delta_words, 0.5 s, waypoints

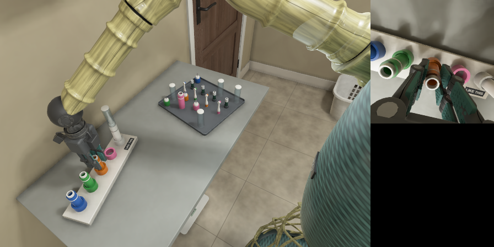R -353 638 457, 0 100 0, 29 0 96, 24. Base. Camera 724, -5 72 69, 100 7 0

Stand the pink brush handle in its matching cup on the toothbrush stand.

R down 2 near 1 tipaway 0 open 17 B500500500
